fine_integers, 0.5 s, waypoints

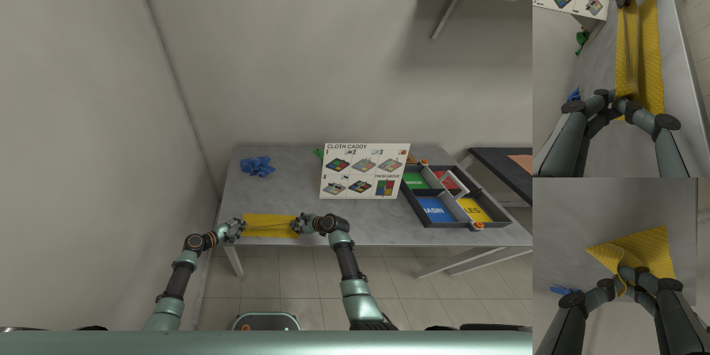R 518 -133 852, 44 47 -77, -85 49 -19, 0, tips 0 -4 143, 12 5 145, -12 4 145. L 500 106 856, 58 -67 -46, -62 0 -78, 0, tips 0 1 142, 12 -5 146, -12 -3 145. Base. Head 0 49. Camera 130 0 1610, 66 0 -75, 0 -100 0
51811,-13294,85173,-12994,20879,2281,0,0,-364,14260,1152,527,14487,-1151,446,14452,50003,10564,85616,-14678,21367,-15638,0,0,92,14239,1151,-479,14563,-1152,-290,14465,0,0,0,2,8487

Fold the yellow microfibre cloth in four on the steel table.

54404,-13417,89941,-13653,21037,2439,0,0,1007,13459,1152,-618,13920,-1151,-640,13936,53109,10705,90615,-17021,22555,-14653,0,0,-1288,13428,1151,919,13865,-1151,914,13860,-5,8,0,-4,8491
